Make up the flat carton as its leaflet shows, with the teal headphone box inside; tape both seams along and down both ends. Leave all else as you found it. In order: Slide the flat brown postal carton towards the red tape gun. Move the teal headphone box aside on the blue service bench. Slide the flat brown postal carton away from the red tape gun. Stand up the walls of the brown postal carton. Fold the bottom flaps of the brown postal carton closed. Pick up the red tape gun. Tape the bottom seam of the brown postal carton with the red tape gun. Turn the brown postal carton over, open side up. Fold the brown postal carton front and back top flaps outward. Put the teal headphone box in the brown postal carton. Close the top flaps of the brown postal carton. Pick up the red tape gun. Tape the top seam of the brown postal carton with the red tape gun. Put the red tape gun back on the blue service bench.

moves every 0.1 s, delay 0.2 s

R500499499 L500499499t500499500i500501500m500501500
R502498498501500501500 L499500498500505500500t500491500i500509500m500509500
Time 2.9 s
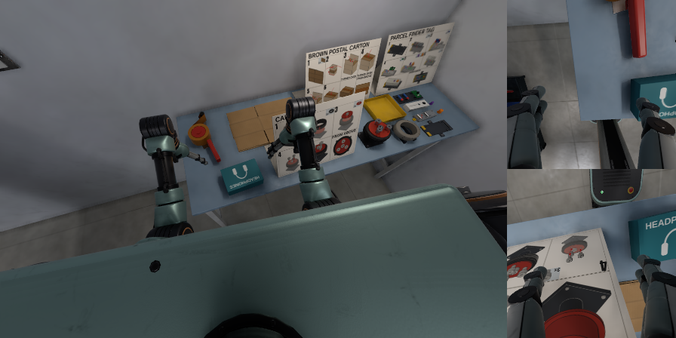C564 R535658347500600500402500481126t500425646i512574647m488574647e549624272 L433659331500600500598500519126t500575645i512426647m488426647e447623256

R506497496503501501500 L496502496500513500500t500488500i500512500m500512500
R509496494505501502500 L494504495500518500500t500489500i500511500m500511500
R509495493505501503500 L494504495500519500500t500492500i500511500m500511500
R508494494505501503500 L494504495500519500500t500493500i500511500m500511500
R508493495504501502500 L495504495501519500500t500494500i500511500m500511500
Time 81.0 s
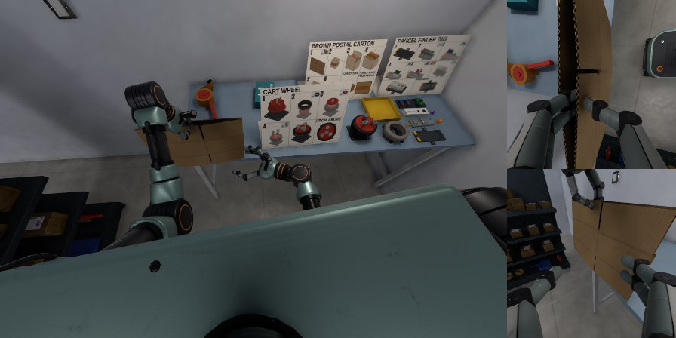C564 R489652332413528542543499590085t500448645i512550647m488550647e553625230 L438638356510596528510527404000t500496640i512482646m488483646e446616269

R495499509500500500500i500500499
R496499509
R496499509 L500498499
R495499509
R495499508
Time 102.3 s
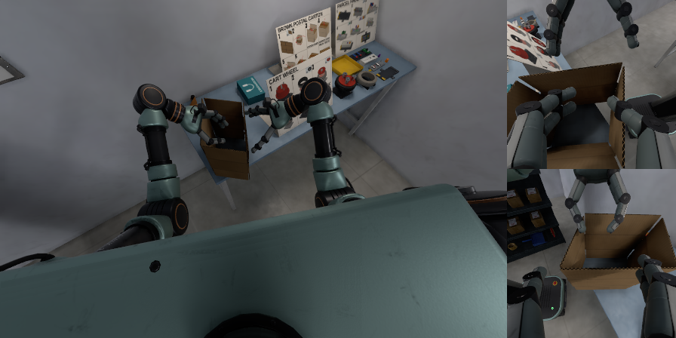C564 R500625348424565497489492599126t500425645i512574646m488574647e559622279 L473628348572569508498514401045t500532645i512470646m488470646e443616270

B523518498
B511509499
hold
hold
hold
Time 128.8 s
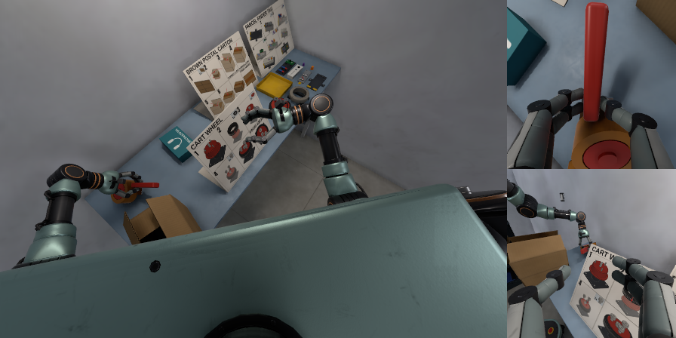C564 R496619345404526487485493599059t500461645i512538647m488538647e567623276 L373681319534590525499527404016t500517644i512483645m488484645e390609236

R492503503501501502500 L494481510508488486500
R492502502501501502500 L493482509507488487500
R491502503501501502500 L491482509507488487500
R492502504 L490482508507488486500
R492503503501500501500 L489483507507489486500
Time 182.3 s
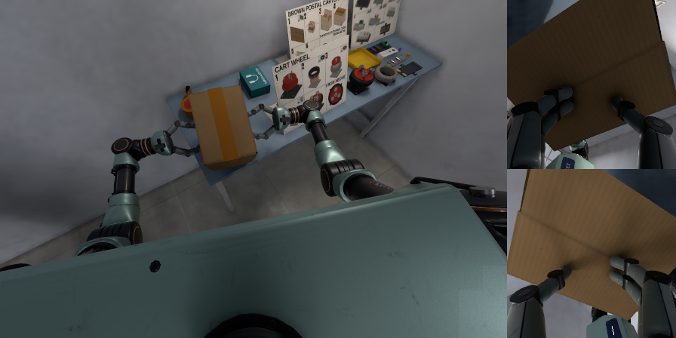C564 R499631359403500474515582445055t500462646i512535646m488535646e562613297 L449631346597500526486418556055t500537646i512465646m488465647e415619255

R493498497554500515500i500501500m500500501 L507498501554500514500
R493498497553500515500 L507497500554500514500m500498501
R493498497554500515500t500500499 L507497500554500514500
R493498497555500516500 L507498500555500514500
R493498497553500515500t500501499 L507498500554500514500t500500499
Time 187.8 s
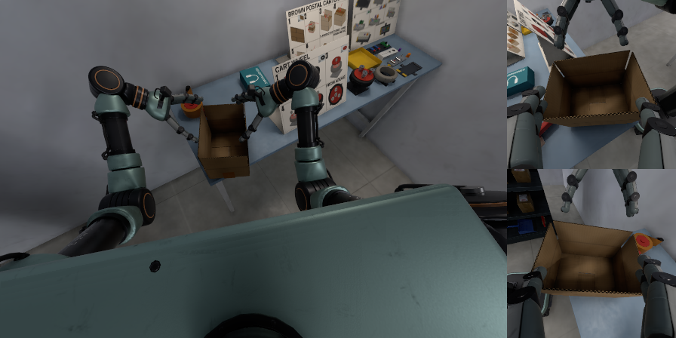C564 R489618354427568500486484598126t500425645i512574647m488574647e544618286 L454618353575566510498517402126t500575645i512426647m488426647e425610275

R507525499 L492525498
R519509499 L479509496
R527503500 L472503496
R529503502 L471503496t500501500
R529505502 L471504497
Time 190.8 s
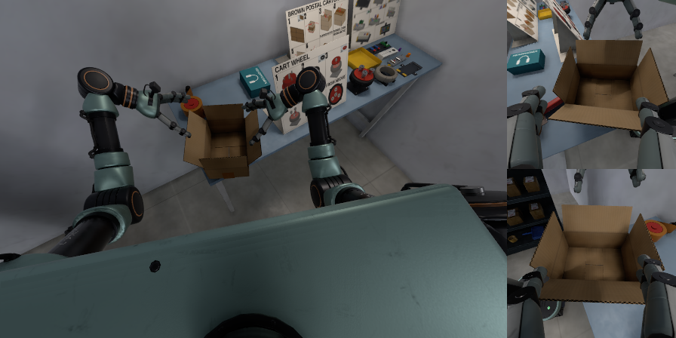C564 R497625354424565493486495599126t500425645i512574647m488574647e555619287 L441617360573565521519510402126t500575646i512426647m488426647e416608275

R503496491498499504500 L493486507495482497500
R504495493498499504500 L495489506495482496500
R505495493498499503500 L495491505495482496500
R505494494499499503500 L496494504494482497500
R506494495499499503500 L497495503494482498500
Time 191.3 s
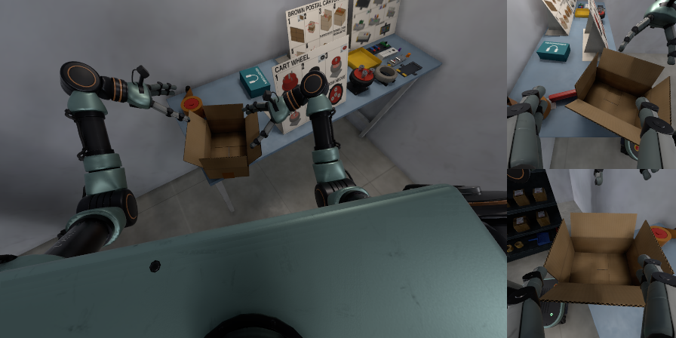C564 R498623350421560490485497599126t500425645i512574647m488574647e559620285 L437610365567563538550499413126t500575646i512426647m488426647e413608273

R508493496499499504500 L497497504494482498500
R509493496498499504500 L497499504494483498500
R509493497498499503500 L497500506493483498500
R509494497499499503500 L498502507493482498500
R509494497499499504500 L497503508493482499500
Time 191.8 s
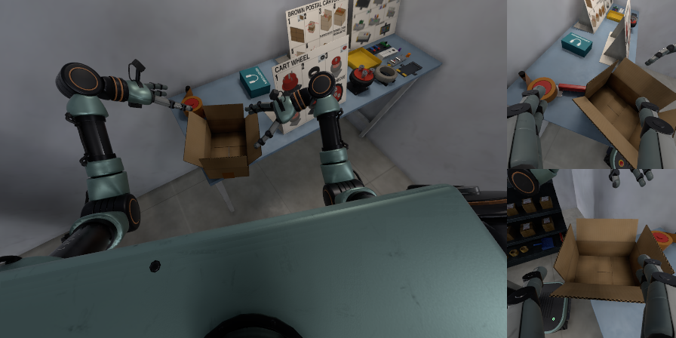C564 R502620348417555487483499599126t500425645i512574647m488574647e565620284 L434608368555566551575488435126t500575646i512426647m488426647e415610271

R509494497499499504500 L496504508492483499500
R508495497499499503500 L494505510492483500500
R507496496499500503500 L494506511492483500500
R506496495498500504500 L493508512492483501500
R506496494499500504500 L493510512492483501500
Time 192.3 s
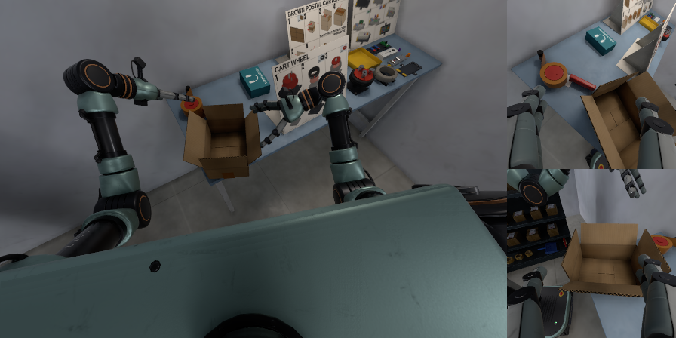C564 R506617347415550484482500598126t500425645i512574647m488574647e571619284 L432611373539572557591478464126t500575646i512426647m488426647e421611274

R506497493499499504500 L493511512492484502500
R505498492499500504500 L492514512492483502500
R505499492499500503500 L492517510492483503500
R504498490500500503500 L492519508491483503500
R505498490500500504500 L492521506492483504500
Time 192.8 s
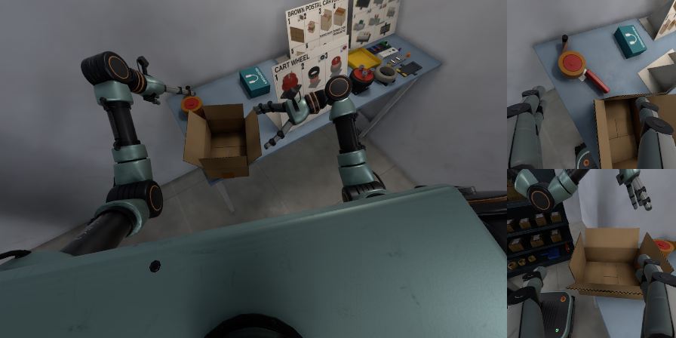C564 R509615344411543483481501598126t500425645i512574647m488574647e577619281 L427617380521581554597477497126t500575646i512426647m488426647e428608280

R506498490500500504500 L492524505492483504500
R507497491499500504500 L493528502492483504500
R506497491499500503500 L493528500492483504500
R506497491500500503500 L494531498493483505500
R506497492500500503500 L494528498494485505500
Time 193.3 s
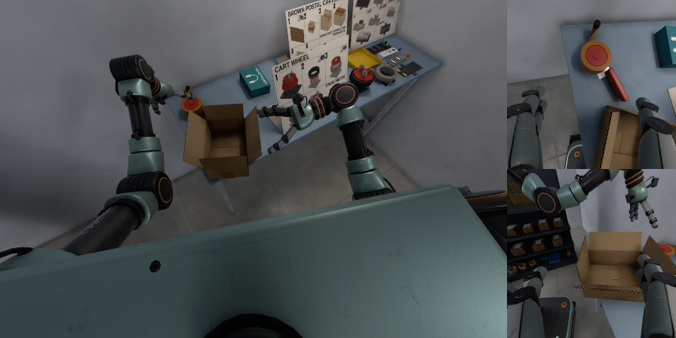C564 R512615340409537483482500598126t500425645i512574647m488574647e583619277 L423630384500590544594485530126t500575646i512426647m488426647e435605284

R505498494 L496519497496490503500
hold
hold
hold
L500499499
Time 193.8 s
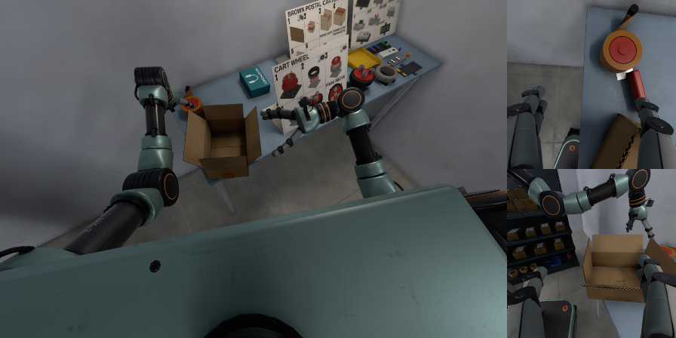C564 R514614337408534483482500598126t500425645i512574647m488574647e588618273 L420642383486593534586494550126t500575646i512426647m488426647e438603286

hold
R499499499 L500499499
hold
hold
hold
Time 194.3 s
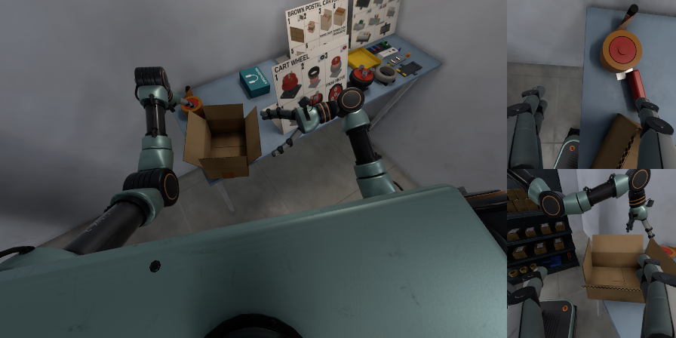C564 R514614337408534483482500598126t500425645i512574647m488574647e588618273 L420642383486593534586494550126t500575646i512426647m488426647e438603286

B502499499
B509495495
B519489490
B529482484
B537476480
B545471475
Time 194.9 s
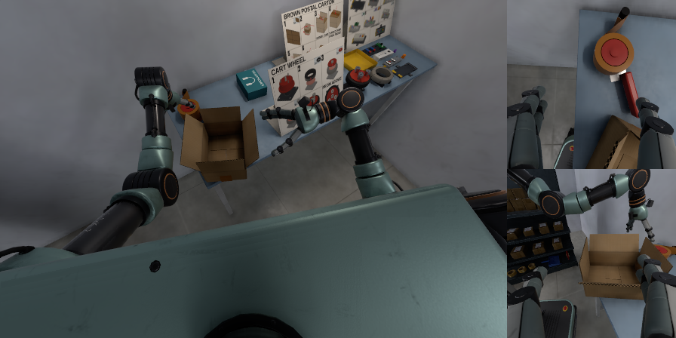C564 R514613338408534483482500598126t500425645i512574647m488574647e588618275 L420641384487593535586494550126t500575646i512426647m488426647e438603286

B551468472
B554466470
B556464468
R500499498 B556464468
B555465469
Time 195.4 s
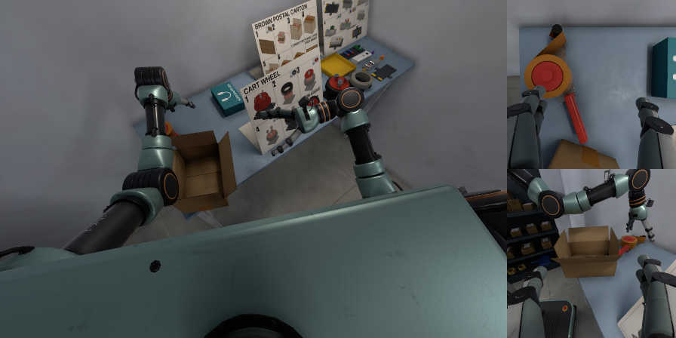C564 R514614337408534483482500598126t500425645i512574647m488574647e586618271 L420642383486593534586494550126t500575646i512426647m488426647e437603282

B553466470
B549469472
B543473476
B535478480
B526483485
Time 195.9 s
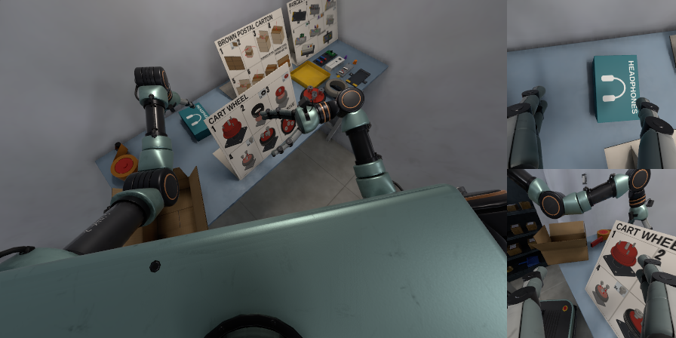C564 R514614336408534483482500598126t500425645i512574647m488574647e586618271 L420642383486593534586495550126t500575646i512426647m488426647e437603281

B516490491
hold
hold
hold
hold
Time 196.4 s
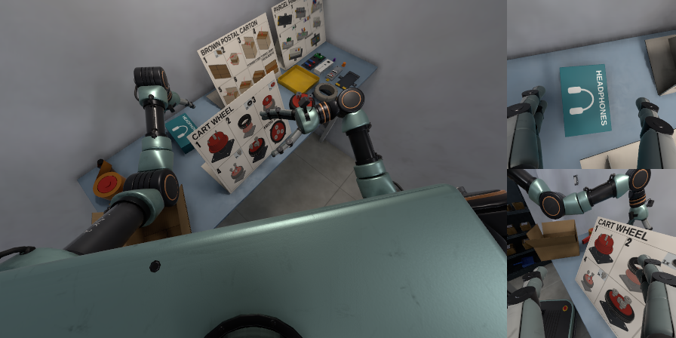C564 R513614336408534483482500598126t500425645i512574647m488574647e588618272 L420642382486593534586495550126t500575646i512426647m488426647e438604284

hold
hold
hold
hold
hold
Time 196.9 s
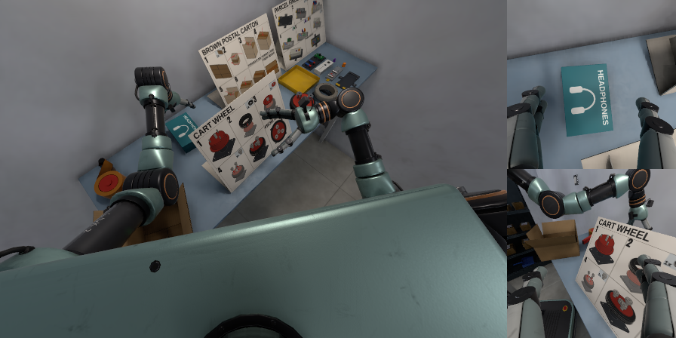C564 R514614337408534483482500598126t500425645i512574647m488574647e588618273 L420642383486593534586494550126t500575646i512426647m488426647e438603285

hold
hold
L500511498498496501500
L500522496497492502500
L501527494496490502500
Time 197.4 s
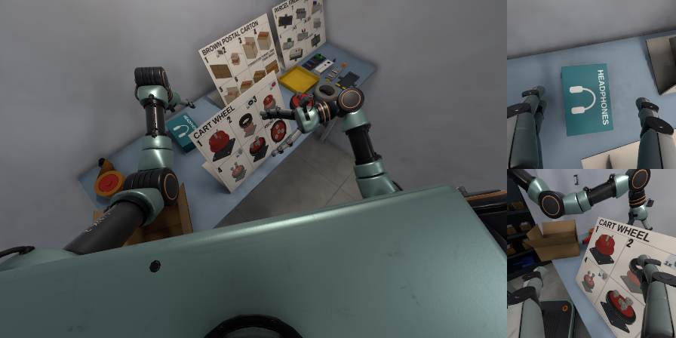C564 R514614337408534483482500598126t500425645i512574647m488574647e588618274 L420642383486593534586495551126t500575646i512426647m488426647e438603286

L501527495496491501500
L500527496497494501500
L499526498
L500528498
L499528499
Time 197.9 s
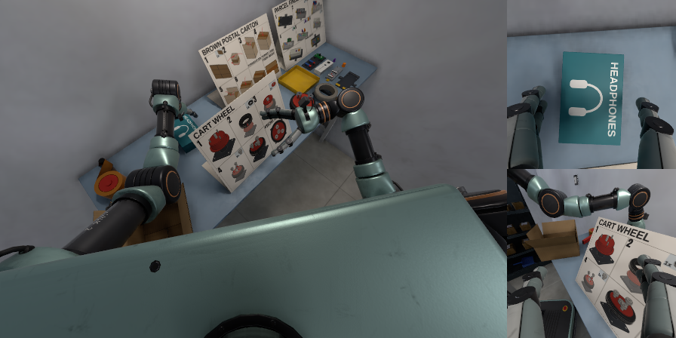C564 R514614337408534483482500598126t500425645i512574647m488574647e588618273 L420657381479595525578501562126t500575646i512426647m488426647e440602287

L499524499
L500518498
L500510498
hold
hold
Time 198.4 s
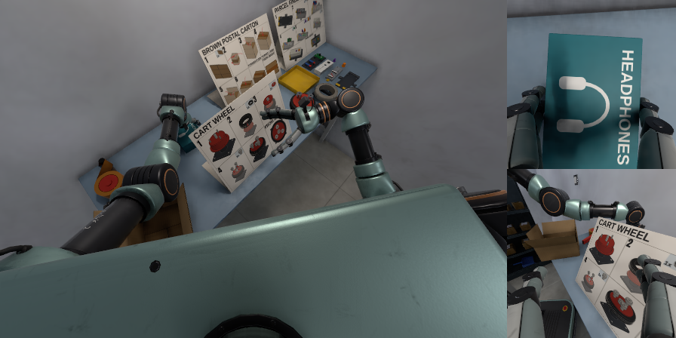C564 R514614337408534483482500598126t500425645i512574647m488574647e588618273 L420670381479595525578501562126t500575646i512426647m488426647e439601288

Lm500500499
Lt500499500
hold
Li500509500m500508500
Li500512500m500513500
Li500511500
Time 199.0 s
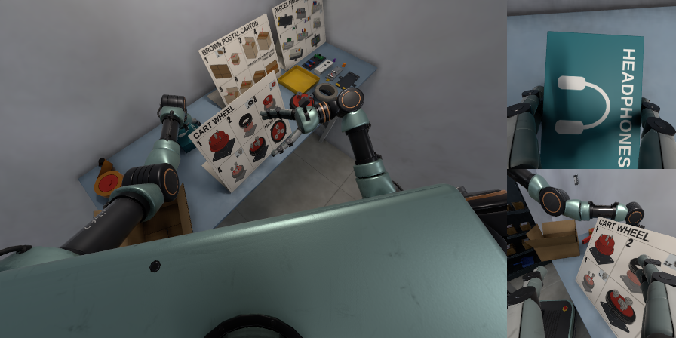C564 R514614337408534483482500598126t500425645i512574647m488574647e588618273 L420670381479594525578501562126t500575645i512426647m488426646e439601288

Lt500488504i500503502m500504502
Lt500476506i500509504m500509504
Lt500466506i500518505m500519505
Lt500473504i500522504m500524504
Lt500474502i500525502m500527503
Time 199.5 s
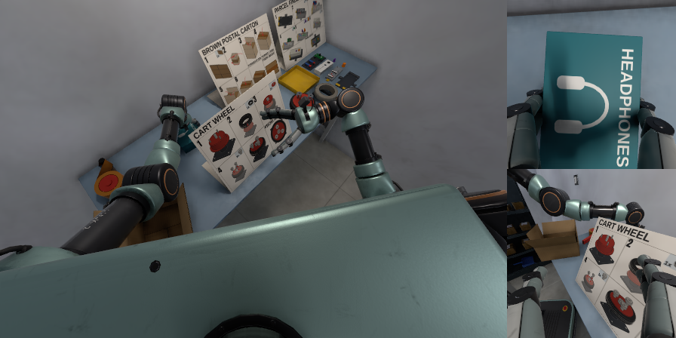C564 R514614337408534483482500598126t500425645i512574647m488574647e588618274 L420670381479594525578501562114t500567648i512436648m488435647e439601288

hold
Li500524502
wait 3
R500499498
L500495499
L500488499
R500498499 L500475500
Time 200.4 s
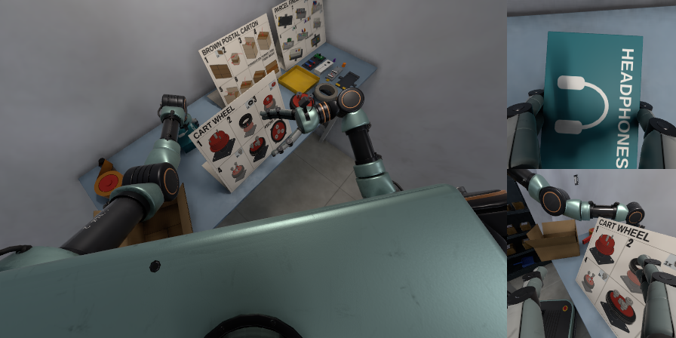C564 R514614337408534483482500598126t500425645i512574647m488574647e588618273 L420670381479595525578501562108t500563647i512438648m488438648e439601288

L500461499
R501498498 L500452494502502500500
R501499498 L500448487503504500500
L499448481504506500500
L499450480504506500500
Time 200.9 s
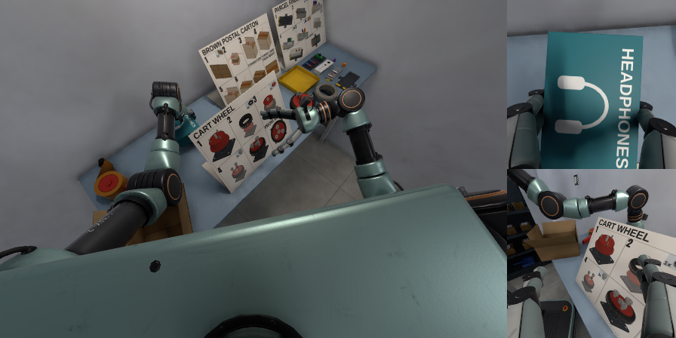C564 R514614336408534483482500598126t500425645i512574647m488574647e589618273 L420653380480594527579500561108t500563647i512438648m488438648e440603285

L498450480504506501500
L499449481504506501500
L499449481504507500500
L499448480504507500500
L499460484503505500500
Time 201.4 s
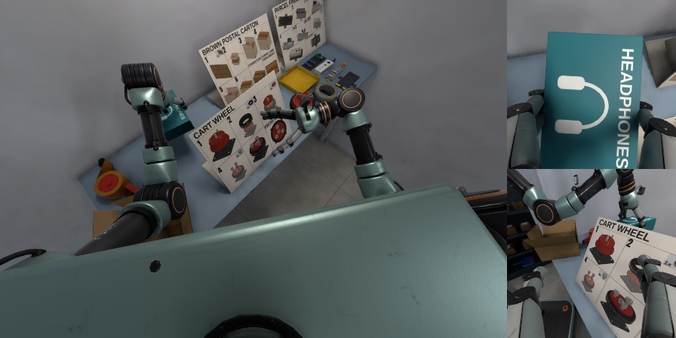C564 R514614337408534483482500598126t500425645i512574647m488574647e589618273 L420627370483591537586496551108t500563647i512438648m488438648e442609279

R500499498 L499480492
L499494498
hold
hold
hold
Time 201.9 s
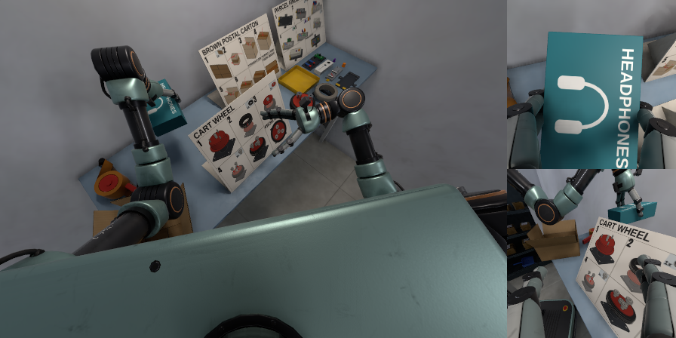C564 R514614337408534483482500598126t500425645i512574647m488574647e589618273 L420614366485590541589494546108t500563647i512438648m488438648e441609279

hold
R500498498
R500498498
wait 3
B494501500
Lt500477503m500526503 B484502501
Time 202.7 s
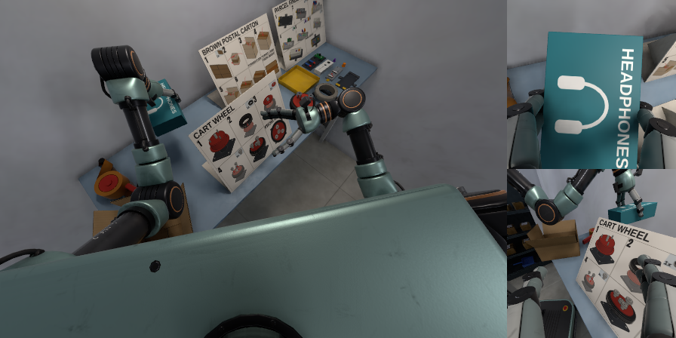C564 R514613336408534483482500598126t500425645i512574647m488574647e589617273 L420614366485590541589494546108t500563647i512438648m488438648e441609279

B471503501
B461505502
R501497494501500500500 B450507502
B443507503
R499499498 B437508503
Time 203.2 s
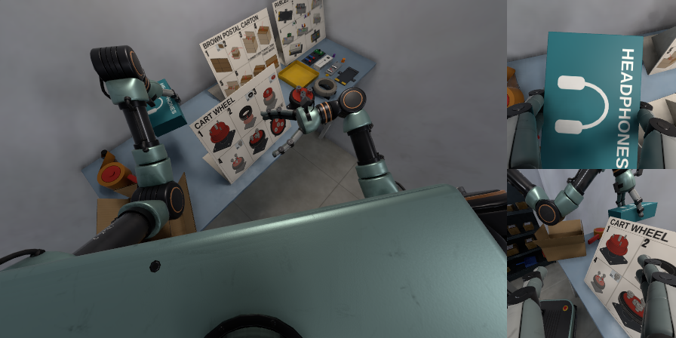C564 R514613335408534482481500598126t500425645i512574647m488574647e589617274 L420614365485590541589494546108t500564647i512438649m488438648e441609280

B434508503
B432509502
B433508503
B437508503
B442507503
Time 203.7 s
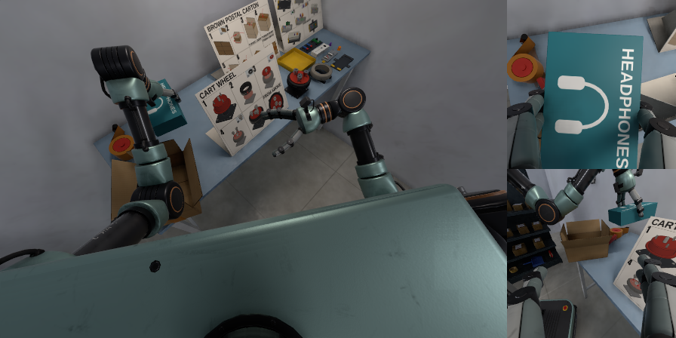C564 R514613336408534483481500598126t500425645i512574647m488574647e589617276 L420614366485590541589494546108t500564647i512438649m488438648e441609283

B449506502
B458505502
B469504501
B481503501
hold
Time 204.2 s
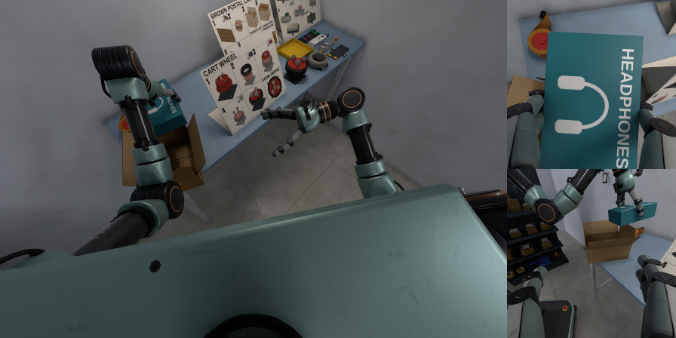C564 R514613337408534483482500598126t500425645i512574647m488574647e589618276 L420614367485590541589494546108t500564647i512438649m488438648e440609282

hold
hold
hold
hold
hold
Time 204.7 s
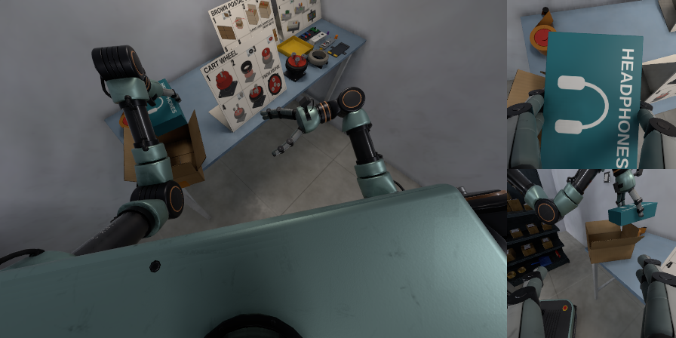C564 R514614336408534483482500598126t500425645i512574647m488574647e589617273 L420615366485590540589494546108t500564647i512438649m488438648e441609279

hold
hold
hold
hold
hold
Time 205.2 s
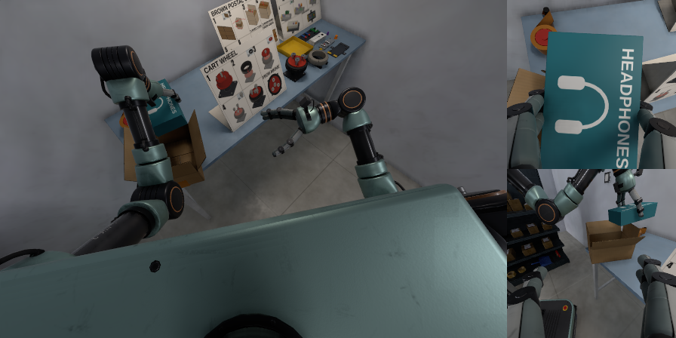C564 R514613336408534483482500598126t500425645i512574647m488574647e589617273 L420614366485590541589494546108t500564647i512438649m488438648e441609279

L498501474505504504500
L497504451510509508500
L496506440512511509500
L496507443511511509500
L497519466503507505500
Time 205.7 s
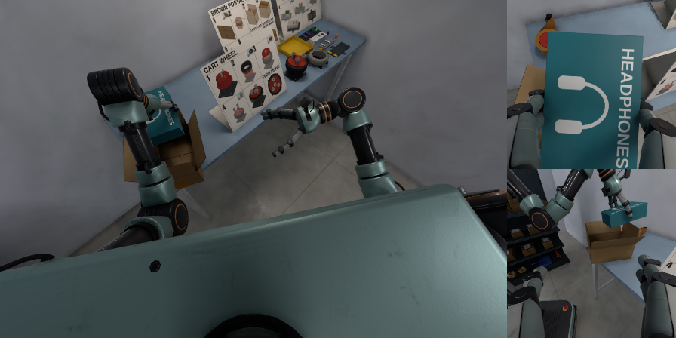C564 R514613336408534483481500598126t500425645i512574647m488574647e589617273 L419616353483585550592496538108t500564647i512439649m488438648e443616269

L497532490495502500500
L498541505491500497500
L498546506489500497500
L499548504489500496500
L498546502490500496500
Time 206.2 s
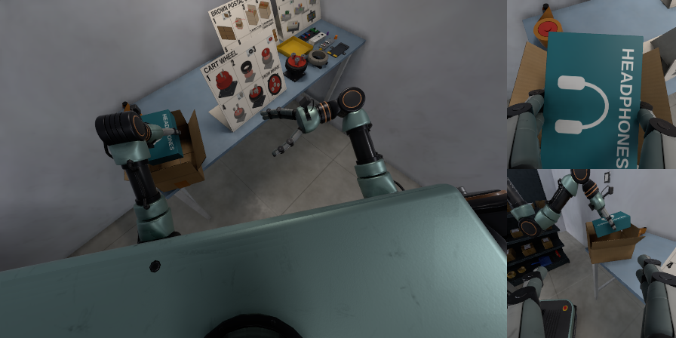C564 R514614337408534483482500598126t500425645i512574647m488574647e589618274 L418631344484585550595500530108t500564647i512439649m488438648e441625250

L498544501490500497500
L499542503491500497500
L499538503494500498500
L499533502497500499500
L499525500
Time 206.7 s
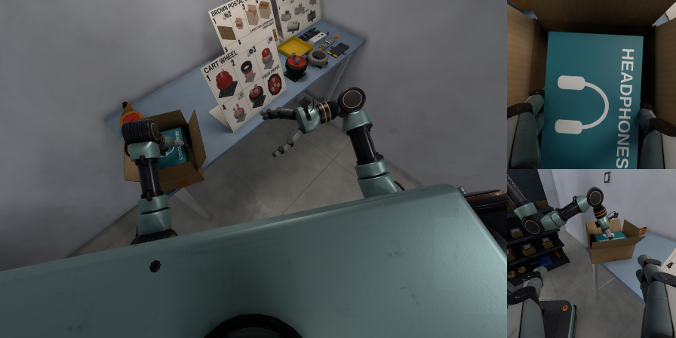C564 R514613337408534483482500598126t500425645i512574647m488574647e589617274 L417656346489594533595500530108t500564647i512439649m488438648e438624251

L500517500500500500500
L500511499
L500507500
hold
hold
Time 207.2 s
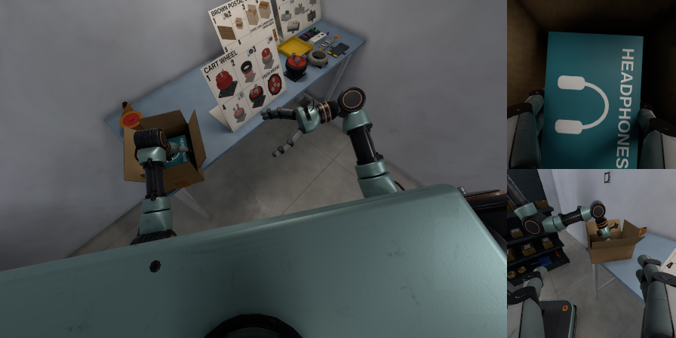C564 R514613336408534483482500598126t500425645i512574647m488574647e589617273 L417667346490594531595500530108t500564647i512439649m488438648e437624251

hold
L500500499t500483503i500517502m500520503
Lt500494501i500506501m500507501
Lt500501500i500499500m500499500
Lt500501500i500498500m500498500
Lt500502501i500497501m500498501
Lt500502501i500498501m500498501
Li500499501
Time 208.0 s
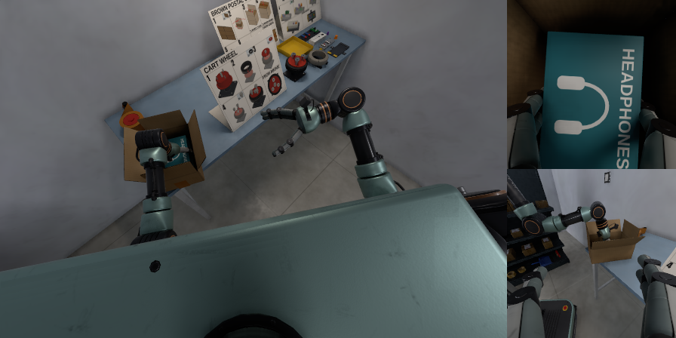C564 R514613337408534483482500598126t500425645i512574647m488574647e589618274 L417668347489594531595501530115t500567646i512436648m488435647e437624251

Lt500499501m500501502
Lt500498501m500503502
Lt500497501
Li500502501m500505502
Lt500498500i500497499m500499500
L500499499t500495501i500501500m500502501
L500493498t500493502i500503501m500505502
L500483497i500503501m500506502
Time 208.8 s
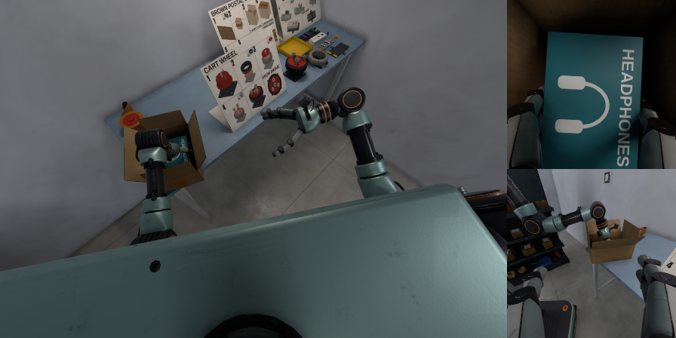C564 R514613337408534483482500598126t500425645i512574647m488574647e589618274 L417668347489594531595501530123t500570646i512431648m488429648e437624251

L500468496502500500500t500497501
L501457496504500501500t500498500i500500499m500501499
L501450494507500502500t500507497i500495497m500495497
L501447494510500503500
L502448494511500503500t500506498
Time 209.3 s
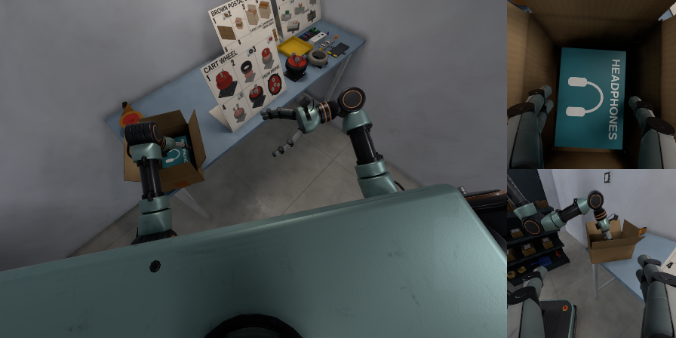C564 R514613336408534483481500598126t500425645i512574647m488574647e589617273 L417653345489593535595500530113t500565648i512434649m488434649e438625251

L502449494511500503500
L501451494510500504500
L501456495509500504500
L501472497506500502500
hold
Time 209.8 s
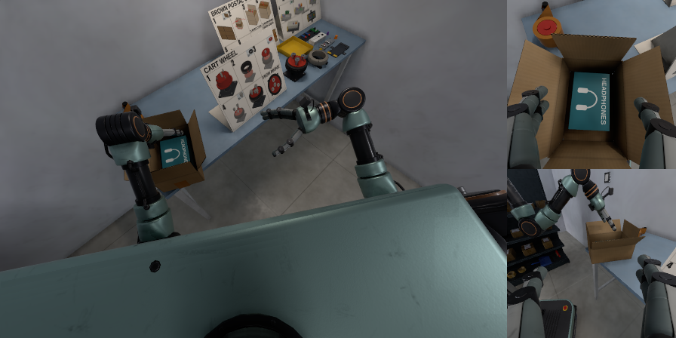C564 R514613337408534483481500598126t500425645i512574647m488574647e589618274 L418626343483583552595500530126t500572645i512429646m488429646e441625250

L499498499
hold
L501499500500501500500t500494500i500505500m500505500
R496499498502500499500 L511495503501508499500t500487500i500513500m500513500
R493499497505500497500 L522491507503515498500t500488500i500513500m500512500
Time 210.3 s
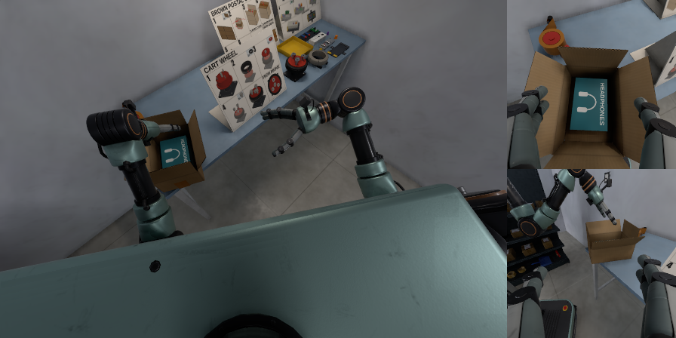C564 R514613337408534483482500598126t500425645i512574647m488574647e589617274 L418622343482581555595500530126t500572645i512429646m488429646e442625251

R490499497506501497500 L527490510504519498500t500491500i500512500m500512500
R490500497505501497500 L527492512503519498500t500495500i500512500m500512500
R490500497505500497500 L526493513503519498500t500496500i500512500m500512500
R491499498506500496500 L524493515504520498500t500495500i500512500m500512500
R491499498506501497500 L523495517504520498500t500493500i500512500m500512500
